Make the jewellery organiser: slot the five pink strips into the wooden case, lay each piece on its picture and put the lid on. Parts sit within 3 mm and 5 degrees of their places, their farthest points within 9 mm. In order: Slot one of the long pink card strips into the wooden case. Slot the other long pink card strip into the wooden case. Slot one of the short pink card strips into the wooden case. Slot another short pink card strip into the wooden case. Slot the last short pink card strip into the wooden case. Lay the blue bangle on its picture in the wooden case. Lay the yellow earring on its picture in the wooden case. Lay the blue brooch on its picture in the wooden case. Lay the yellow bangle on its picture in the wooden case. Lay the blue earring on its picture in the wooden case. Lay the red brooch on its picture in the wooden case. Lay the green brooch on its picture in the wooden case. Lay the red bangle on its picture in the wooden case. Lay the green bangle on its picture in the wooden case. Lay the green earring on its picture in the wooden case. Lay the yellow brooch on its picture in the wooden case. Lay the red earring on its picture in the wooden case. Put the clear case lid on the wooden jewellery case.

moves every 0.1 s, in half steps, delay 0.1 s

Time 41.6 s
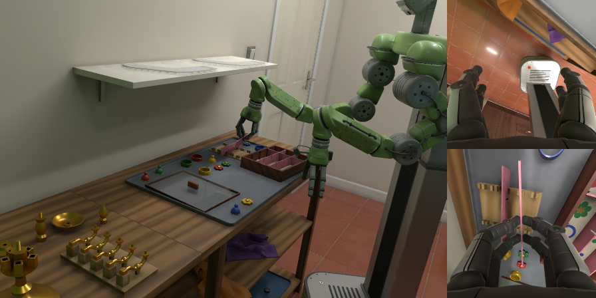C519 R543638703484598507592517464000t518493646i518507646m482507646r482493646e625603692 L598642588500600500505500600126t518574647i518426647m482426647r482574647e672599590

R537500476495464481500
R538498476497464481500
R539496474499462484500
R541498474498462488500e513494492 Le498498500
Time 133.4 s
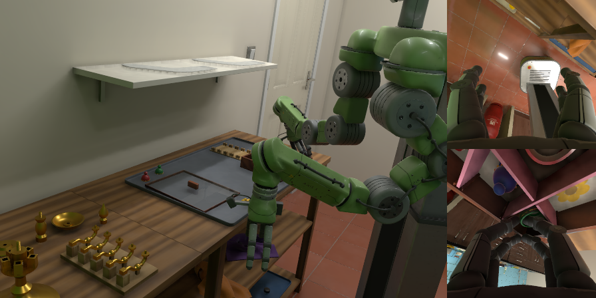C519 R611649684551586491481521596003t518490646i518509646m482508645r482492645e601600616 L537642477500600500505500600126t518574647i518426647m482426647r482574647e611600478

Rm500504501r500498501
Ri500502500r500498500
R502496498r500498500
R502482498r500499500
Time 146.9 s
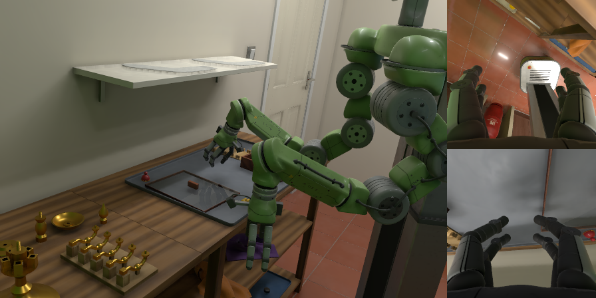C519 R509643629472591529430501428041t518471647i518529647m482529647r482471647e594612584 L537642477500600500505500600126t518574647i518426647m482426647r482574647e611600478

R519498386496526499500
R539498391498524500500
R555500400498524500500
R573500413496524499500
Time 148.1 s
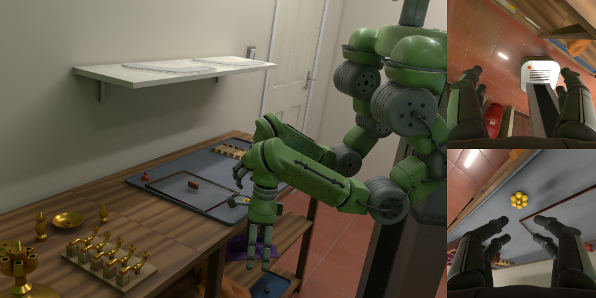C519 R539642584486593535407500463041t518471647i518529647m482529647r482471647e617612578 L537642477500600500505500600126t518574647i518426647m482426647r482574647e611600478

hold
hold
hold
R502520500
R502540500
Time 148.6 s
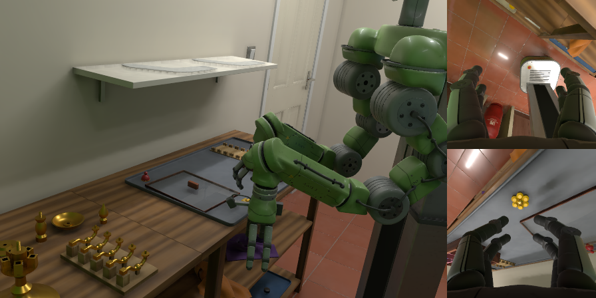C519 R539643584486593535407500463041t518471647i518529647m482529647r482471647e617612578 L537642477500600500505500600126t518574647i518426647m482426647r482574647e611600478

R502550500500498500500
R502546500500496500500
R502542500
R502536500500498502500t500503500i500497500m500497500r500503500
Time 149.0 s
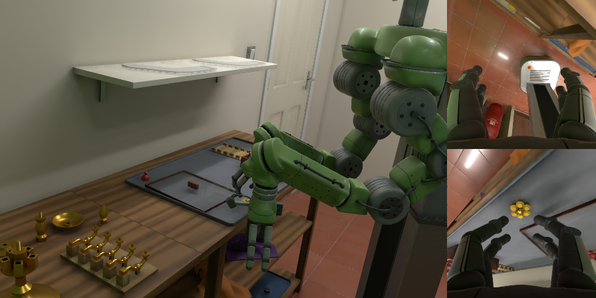C519 R539652584487593535407501462041t518471647i518529647m482529647r482471647e619615578 L537642477500600500505500600126t518574647i518426647m482426647r482574647e611600478

R502524500t500506500i500495500m500495500r500505500
R502512500i500495500r500505500
Rt500506500i500495500m500495500r500505500
R504506501i500495500m500495500r500505500
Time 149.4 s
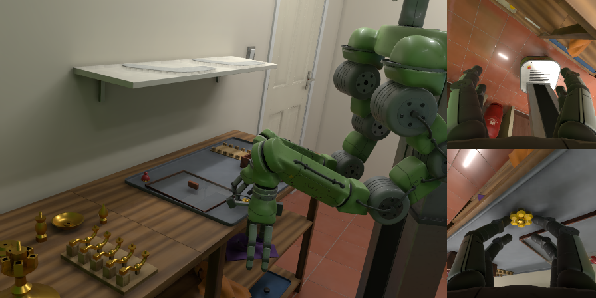C519 R539657584485593534408500462034t518476647i518526647m482525647r482475647e621617578 L537642477500600500505500600126t518574647i518426647m482426647r482574647e611600478

Rt500501500i500499500m500499500r500501500
Rt500504498i500494498m500496498r500505498
Rt501505498i500493498m500496498
Ri500492498r500505498
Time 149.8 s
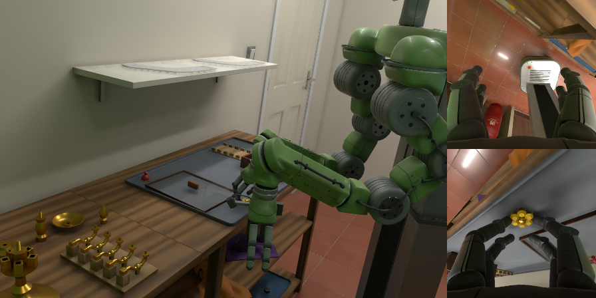C519 R539657584485593534408499462032t518477647i518525646m482520646r482480646e621617578 L537642477500600500505500600126t518574647i518426647m482426647r482574647e611600478

R502504500m500497500
R502502500t500505499r500502500
R502496500
R502476500
R496452499
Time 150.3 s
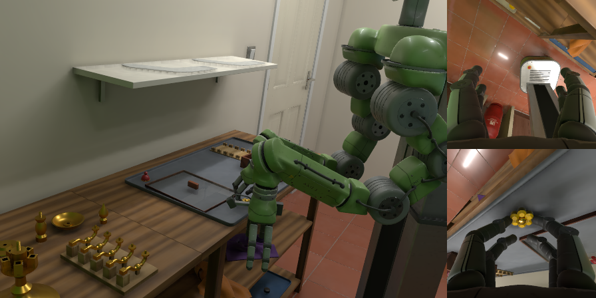C519 R539657584486593534408500462031t518478646i518525646m482517645r482484645e621617578 L537642477500600500505500600126t518574647i518426647m482426647r482574647e611600478

R477434494
R449430489
R418450490
R402478504
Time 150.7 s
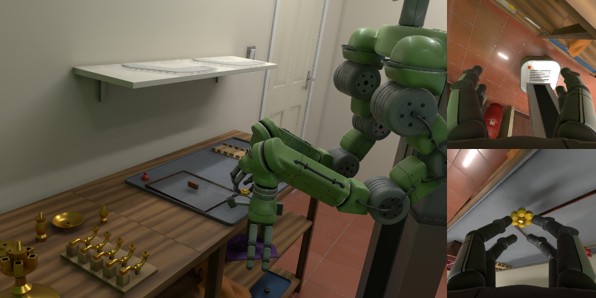C519 R534645583485593534408500461031t518478646i518525646m482517645r482484645e613614577 L537642477500600500505500600126t518574647i518426647m482426647r482574647e611600478

R419494545
R449498587
R469500610
R475498615
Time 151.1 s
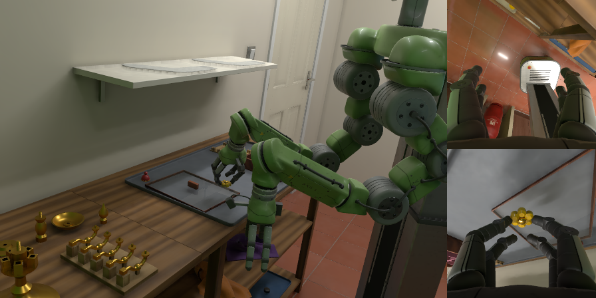C519 R518643590486593534408501462031t518478646i518525646m482517645r482484645e598612575 L537642477500600500505500600126t518574647i518426647m482426647r482574647e611600478

R479498616
R486500617502502500500
R503500616
R521500617
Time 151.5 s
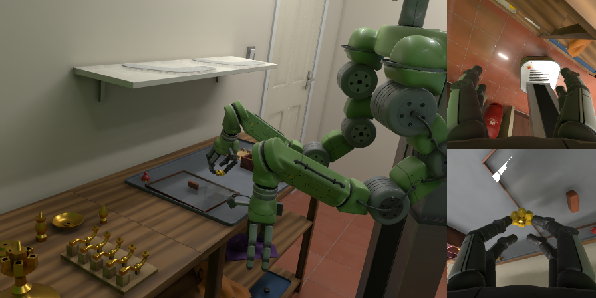C519 R513642614486593534407500462031t518478646i518525646m482517645r482484645e592613580 L537642477500600500505500600126t518574647i518426647m482426647r482574647e611600478

R540500614
R548498611
R555498607
R558498601
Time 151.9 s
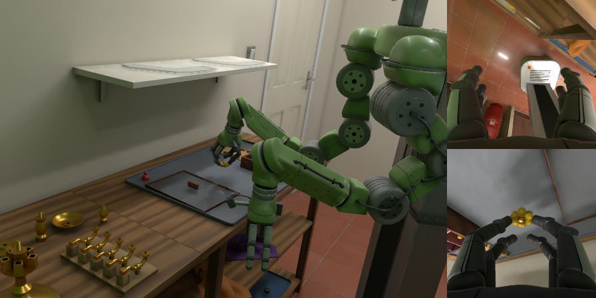C519 R519643637486593534407500462031t518478646i518525646m482517645r482484645e593613586 L537642477500600500505500600126t518574647i518426647m482426647r482574647e611600478

R565500596500502500500t500504499i500494499m500501500r500499500
R570500593
R578498590
R583498585
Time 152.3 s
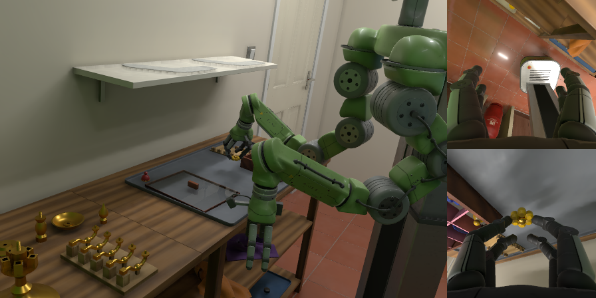C519 R531643657486593534407500463031t518478647i518525646m482517645r482484645e595613591 L537642477500600500505500600126t518574647i518426647m482426647r482574647e611600478

R588498578502502500500
R593498572
R599498563
R603498552
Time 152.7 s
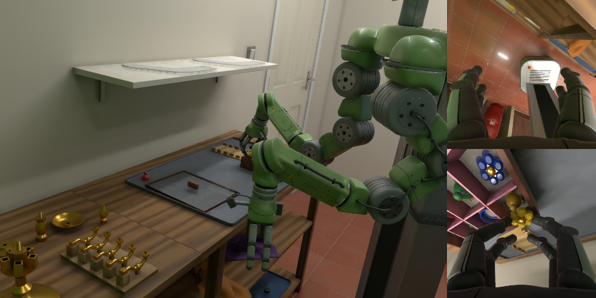C519 R549643674486593534407499463031t518478647i518525647m482518645r482483645e600613595 L537642477500600500505500600126t518574647i518426647m482426647r482574647e611600478

R610498535t500505499i500493499m500499500r500501500
R616498521502502498500
R613498527
R605498542
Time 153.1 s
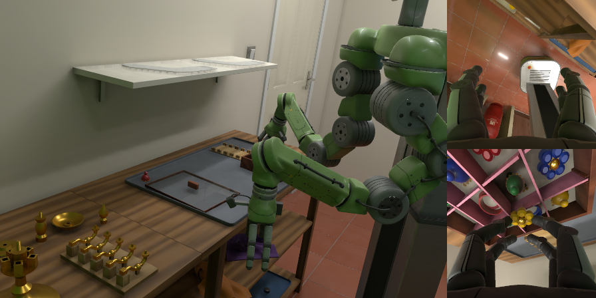C519 R571643683486593535407500464031t518478647i518525647m482517645r482484645e606614595 L537642477500600500505500600126t518574647i518426647m482426647r482574647e611600478

R589498562
R573500571
R553500562500502500500
R535498542
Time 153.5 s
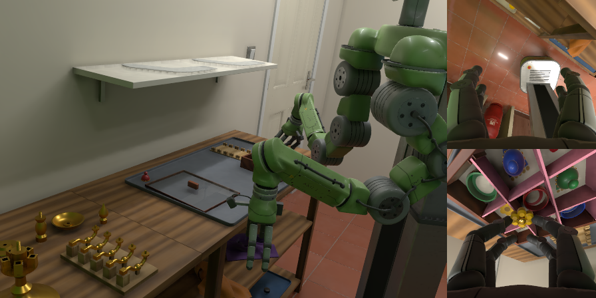C519 R590643694486593535407500464031t518478647i518525647m482517645r482484645e609613602 L537642477500600500505500600126t518574647i518426647m482426647r482574647e611600478

R519496519
hold
hold
hold
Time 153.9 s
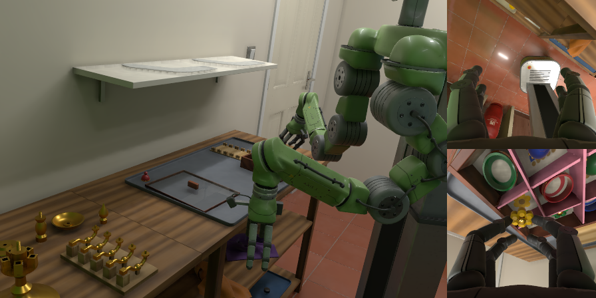C519 R595643700486593535406500465031t518478647i518525647m482517645r482484645e610611606 L537642477500600500505500600126t518574647i518426647m482426647r482574647e611600478

hold
hold
R500508500
R500516502t500503499i500494498
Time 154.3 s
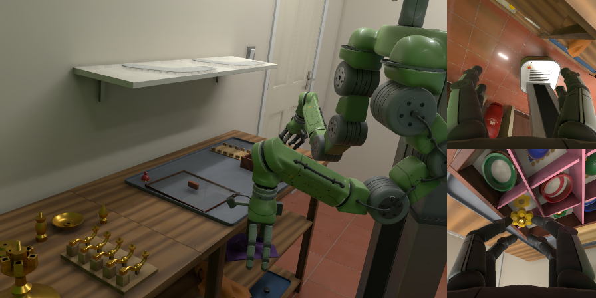C519 R594643700487593535406500465031t518478647i518525647m482517645r482484645e610611606 L537642477500600500505500600126t518574647i518426647m482426647r482574647e611600478

R500516500t500501500i500498500
R500510498t500499500i500501500m500501500r500499500
R500506498t500499500i500502500m500502500r500498500
R500502498t500498500i500502500m500503500r500497500
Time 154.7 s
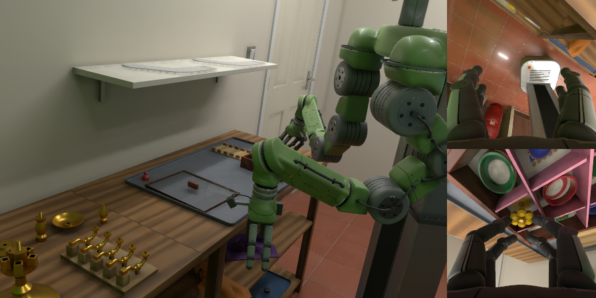C519 R594646700487593535406500465033t518477647i518526647m482517645r482484645e610612606 L537642477500600500505500600126t518574647i518426647m482426647r482574647e611600478

Rt500498500i500502500m500504500r500495500
Ri500500499m500505501r500494501
Ri500499499m500505501r500495501
Rm500504501r500496501
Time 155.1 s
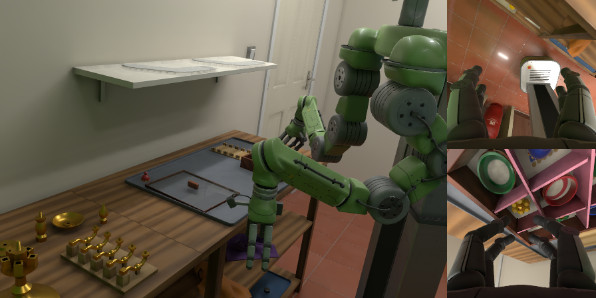C519 R594646700487593535406500465036t518475647i518527647m482521646r482479645e610612606 L537642477500600500505500600126t518574647i518426647m482426647r482574647e611600478

R502496498i500499500
R502482498
R497468495t500504500i500498501m500498501r500502501
R472472483500496500500i500496500m500497500
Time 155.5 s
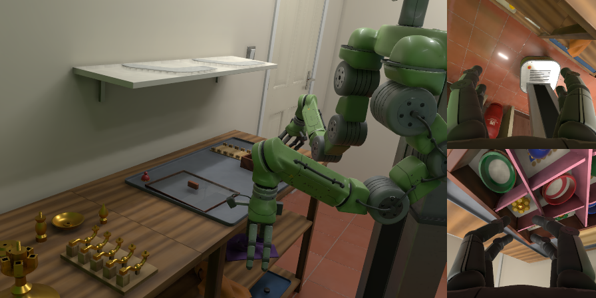C519 R594644700487593535406500465035t518475647i518526646m482524646r482476646e610612606 L537642477500600500505500600126t518574647i518426647m482426647r482574647e611600478

R445486466502492500500t500503499i500498500m500498500r500502500
R423498453502488500500t500506498i500491498m500492498r500508498
R408500446502488500500t500502500i500498500m500499500r500502500
R399500447504486503500t500500501
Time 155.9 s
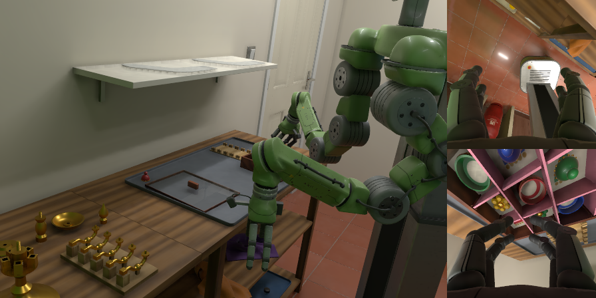C519 R582642693485592535409500459024t518481646i518520646m482519646r482481646e608612603 L537642477500600500505500600126t518574647i518426647m482426647r482574647e611600478

R397498448504486503500r500498501
R397500450502486502500
R396500454502486502500t500499500r500499500
R396500454504486503500
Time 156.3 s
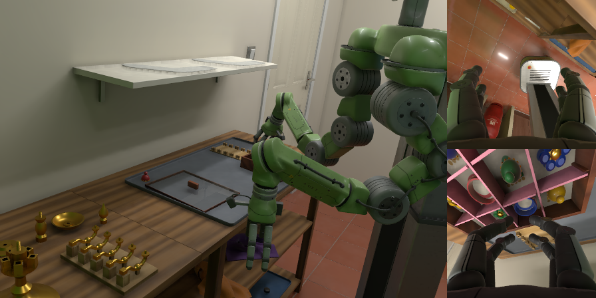C519 R560642683481591536413501451025t518480647i518521646m482521646r482480647e604614597 L537642477500600500505500600126t518574647i518426647m482426647r482574647e611600478

R397498450503488505500
R400498445503488505500
R404498441501486504500
R408500434502486502500
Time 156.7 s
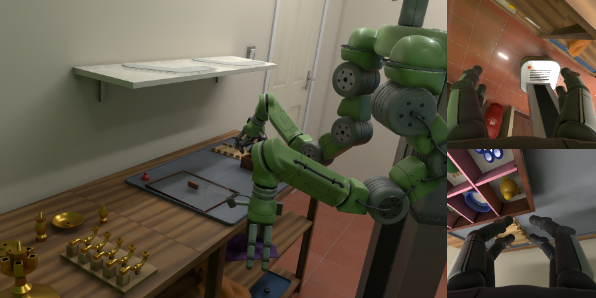C519 R539642673476590536418501443026t518479647i518521647m482521646r482479647e599614595 L537642477500600500505500600126t518574647i518426647m482426647r482574647e611600478

R410498430504486503500
R410498430503486505500
R412498431501486504500
R410500430501486504500
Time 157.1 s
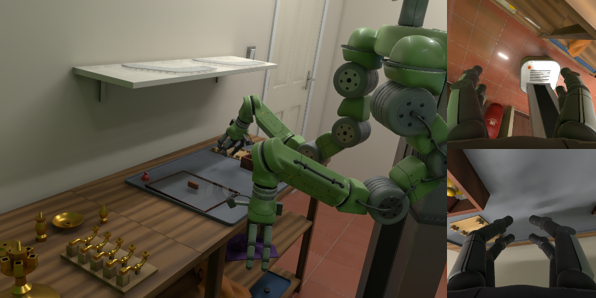C519 R520642659471589535423501436026t518479647i518521647m482521646r482479647e594615593 L537642477500600500505500600126t518574647i518426647m482426647r482574647e611600478

R408498434503486505500
R407500436501486504500
R405498439501484504500
R404498441501486504500
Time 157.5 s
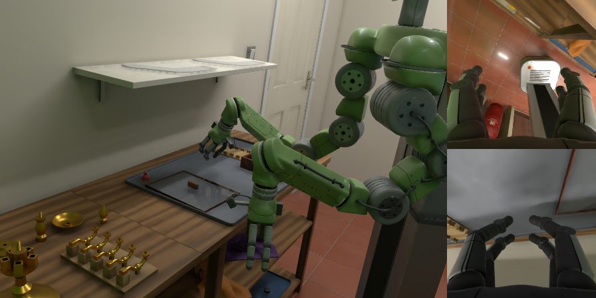C519 R500642646467588534430500429026t518479647i518521647m482521646r482479647e587614591 L537642477500600500505500600126t518574647i518426647m482426647r482574647e611600478

R402498441501486504500
R402498441501486504500
R404498441503486505500
R404498443503486505500
